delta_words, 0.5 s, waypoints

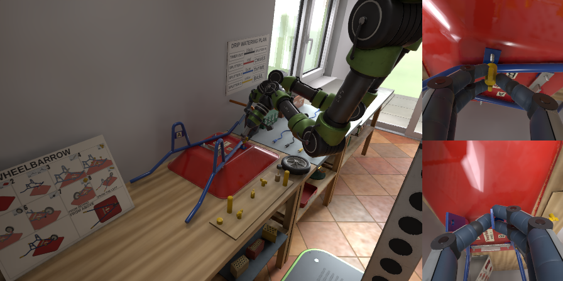R 204 554 1229, -24 93 -28, 75 0 -66, 0, tips 0 -6 144, 12 7 146, -12 7 146. L 158 574 1079, -31 93 22, -58 0 -81, 6, tips 0 11 145, 12 -12 146, -12 -11 146. Base. Camera 730, 0 48 88, 100 -1 0

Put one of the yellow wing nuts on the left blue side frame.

R away 1 tipaway 0 open 1t500527481i500477487m500477486 L left 1 down 7 tipaway 1 close 6t500490496i500509496m500508497 B500500500
